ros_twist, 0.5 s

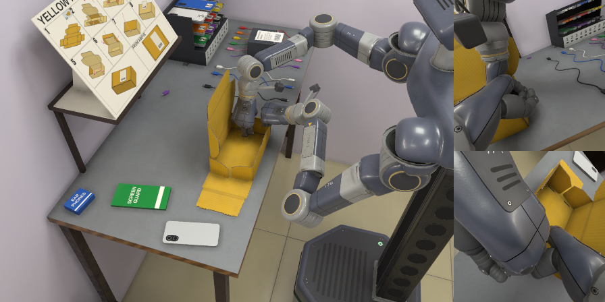R 515 -113 20, -1 -40 -92, 2 92 -40, 10, tips 15 34 123, 22 60 124, 6 59 122, -10 43 55, -22 42 51. L 459 -140 49, 26 -36 -90, -95 4 -30, 0, tips 35 -65 102, 20 -42 63, 5 -40 62, -10 -38 58, -22 -38 55. Base. Camera 273 907 1005, 21 -65 -73, -96 -29 -2

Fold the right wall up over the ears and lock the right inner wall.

right_twist: {linear: {x: 0.000, y: 0.000, z: 0.003}, angular: {x: 0.00, y: 0.00, z: -0.02}}
right_gripper: {position: 0.010}
right_thumb: {thumb_x: 0.001, thumb_y: -0.003, thumb_z: 0.002}
right_index: {index_x: 0.001, index_y: 0.007, index_z: 0.001}
right_middle: {middle_x: 0.000, middle_y: 0.006, middle_z: 0.003}
right_ring: {ring_x: 0.001, ring_y: -0.003, ring_z: 0.011}
right_little: {little_x: 0.001, little_y: -0.003, little_z: 0.009}
left_twist: {linear: {x: 0.000, y: 0.000, z: 0.000}, angular: {x: 0.00, y: 0.00, z: 0.00}}
left_gripper: {position: 0.000}
left_thumb: {thumb_x: 0.000, thumb_y: 0.000, thumb_z: 0.000}
left_index: {index_x: 0.000, index_y: 0.000, index_z: 0.000}
left_middle: {middle_x: 0.000, middle_y: -0.001, middle_z: 0.003}
left_ring: {ring_x: 0.000, ring_y: 0.001, ring_z: 0.002}
left_little: {little_x: 0.000, little_y: 0.000, little_z: 0.000}
cmd_vel: {linear: {x: 0.000, y: 0.000}, angular: {z: 0.000}}
